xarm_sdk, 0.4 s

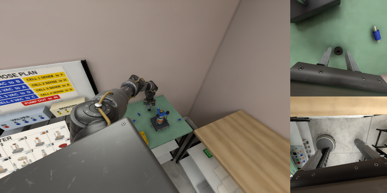R 421 -472 1320, 0 0 -100, 0 -100 0, 110. L 507 604 888, 0 0 -100, -73 68 0, 42. Head 56 41. Camera 97 70 1635, 42 63 -65, 83 -56 0
right.set_servo_cartesian([421.2, -472.0, 1319.8, -180.0, 0.0, 0.0])
right.set_gripper_position(850)
left.set_servo_cartesian([507.1, 603.6, 888.0, -180.0, -0.1, -132.8])
left.set_gripper_position(327)
head.move(56.1, 40.8)

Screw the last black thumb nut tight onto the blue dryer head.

right.set_servo_cartesian([421.5, -472.0, 1319.8, -180.0, 0.0, -0.1])
left.set_servo_cartesian([507.2, 603.7, 875.5, -180.0, 0.0, -132.9])
